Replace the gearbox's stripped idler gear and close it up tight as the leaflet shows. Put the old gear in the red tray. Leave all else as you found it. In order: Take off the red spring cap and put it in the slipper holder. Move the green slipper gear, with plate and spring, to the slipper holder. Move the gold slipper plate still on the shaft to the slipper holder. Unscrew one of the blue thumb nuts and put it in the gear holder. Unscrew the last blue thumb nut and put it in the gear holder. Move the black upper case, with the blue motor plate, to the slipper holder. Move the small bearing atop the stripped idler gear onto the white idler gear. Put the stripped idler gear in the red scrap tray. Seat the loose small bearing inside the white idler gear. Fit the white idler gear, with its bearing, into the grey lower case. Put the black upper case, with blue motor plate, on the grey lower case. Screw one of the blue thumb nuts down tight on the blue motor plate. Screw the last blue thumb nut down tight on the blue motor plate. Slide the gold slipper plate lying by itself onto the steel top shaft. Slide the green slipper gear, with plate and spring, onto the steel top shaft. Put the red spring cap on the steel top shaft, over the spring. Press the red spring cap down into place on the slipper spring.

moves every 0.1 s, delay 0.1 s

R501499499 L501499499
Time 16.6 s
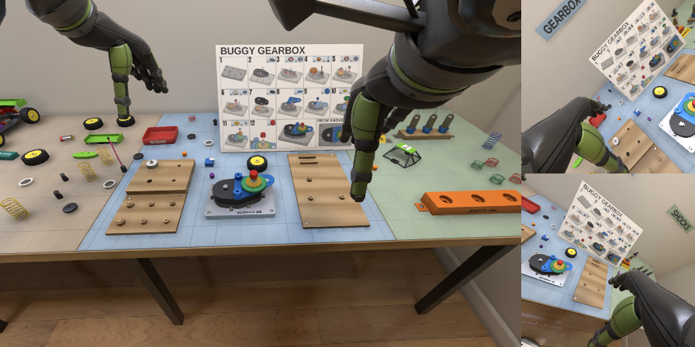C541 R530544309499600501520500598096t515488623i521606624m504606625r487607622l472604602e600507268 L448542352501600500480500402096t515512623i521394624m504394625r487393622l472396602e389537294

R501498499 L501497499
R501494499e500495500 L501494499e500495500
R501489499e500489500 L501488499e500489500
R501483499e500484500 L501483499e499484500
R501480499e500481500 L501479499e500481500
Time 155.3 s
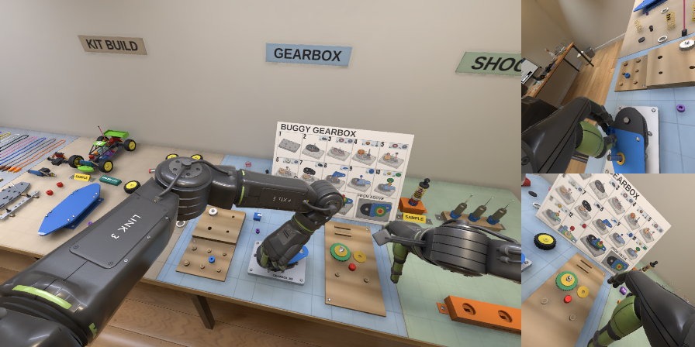C541 R580628325501600500521500598096t515487623i524605624m506606625r490540566l479539559e628554253 L510641327499600500583501556009t515464623i523440624m506440625r490458557l478458551e466569320

L499499501500442499500
L499499500500441499500
L499499500500441499500
L499499499500442499500
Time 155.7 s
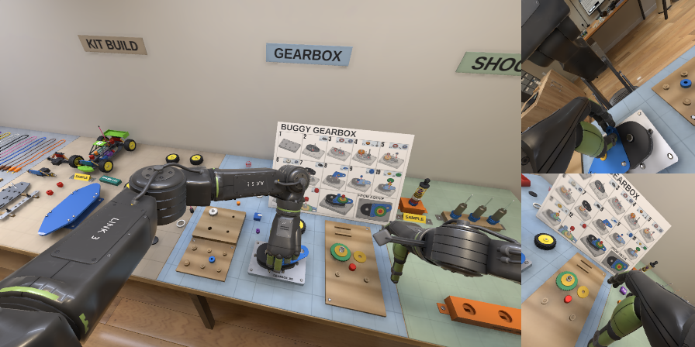C541 R580628325501600500521500598096t515487623i524605624m506606625r490540566l479539559e629554253 L510641327499600500512500599009t516463623i524439625m506440625r490457556l478458551e454574321

L499499499500442499500
L499499499500442499500
L499499498499444499500t499489497m500505498
L499498498499454498500t499493498i499506498m500504499
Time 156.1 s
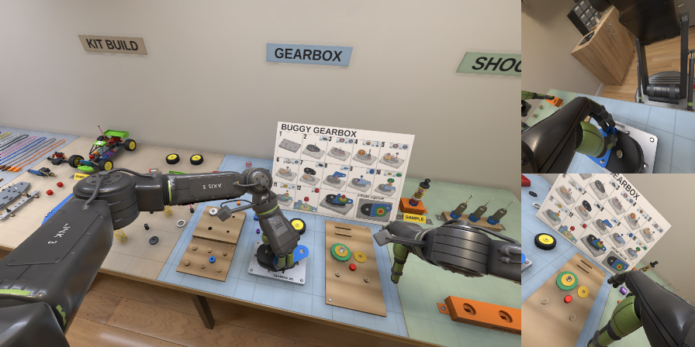C541 R580628325501600500521500598096t515487623i524605624m506606625r490540566l479539559e629554252 L510642327499600500432499574009t517464623i524439625m506440625r490457556l478458551e432576319

L500498498499467499500
L500499499500482499500t500491497i499504499
hold
hold
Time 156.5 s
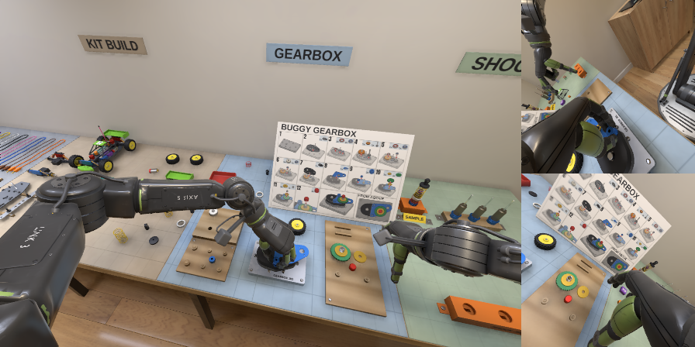C541 R580628325501600500521500598096t515487623i524605624m506606625r490540566l479539559e629554253 L510642326500600500409500540010t516465624i524440625m506440625r490457556l478458551e420575316

L500499499500500500500t501489496i499505498
Lt501487496i499506498m500505498
Lt501486495i499507498m500506497
Lt501489497i499505499m500505498
Lt500497499i500502499m500502499
L500499500500503500500t500501500i500499500m500499500
L500499500500513500500t500503500i500496500m500496500
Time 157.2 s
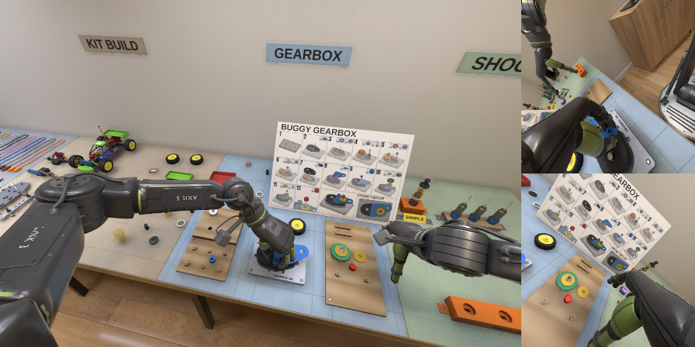C541 R580628325501600500521500598096t515487623i524605624m506606625r490540566l479539559e629554253 L510642326500600500409500541010t516466624i524440625m506440625r490457556l478458551e419575316

L499500500501525500500t500504500i500495500m500495500
L500500500501540501500
L501500500501552501500t500503500i500499500m500497500r500501502l500501501
L502499501500557501500t500503500i500499500r500501504l500502504
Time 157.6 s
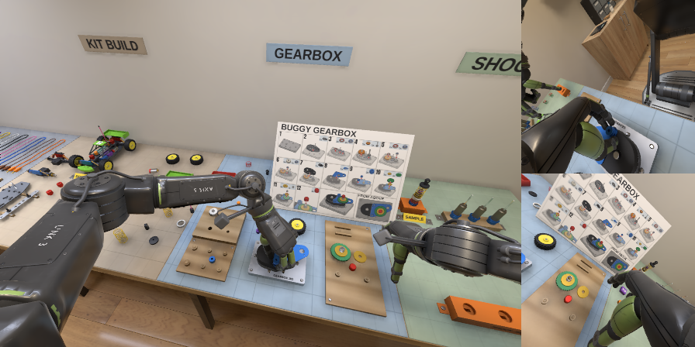C541 R580628325501600500521500598096t515487623i524605624m506606625r490540566l479539559e629554252 L510642327500600500444500583020t516470624i524435625m506435625r490458557l478459552e433577319

L501499500500559501500l500501503
L500499499501559501500r500501506l501502503
L499499499501558500500l501501503
L498499499501558500500i500499500r500501504l501501503
